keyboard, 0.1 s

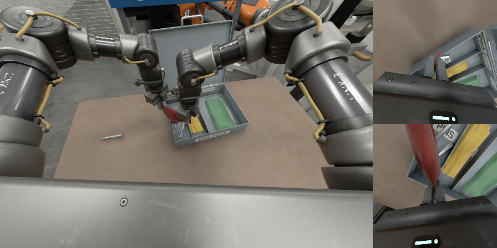R 7 511 337, -1 100 -1, 53 1 85, 5. L -132 510 424, 0 100 0, 53 0 85, 6. Base. Head 2 58. Camera 1492, 0 85 53, 100 0 0

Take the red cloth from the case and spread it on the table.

R> d1 f1 w1 q3 x5 L> a4 s6 q3
